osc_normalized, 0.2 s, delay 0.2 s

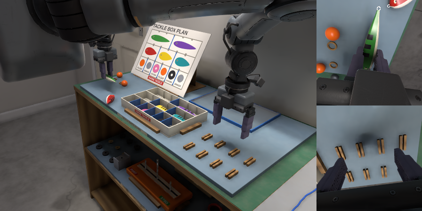R 447 -297 97, 0 0 -100, 1 -100 0, 93. L 379 348 92, 0 0 -100, -100 -1 0, 24. Base. Camera -153 -692 510, 56 70 -45, 78 -62 1

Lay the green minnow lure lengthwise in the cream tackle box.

[0.000, 0.000, 0.000, 0.000, 0.000, 0.000, -0.97, 0.129, -0.268, -0.010, 0.000, 0.000, 0.000, 1.00, 0.000, 0.000, 0.000]
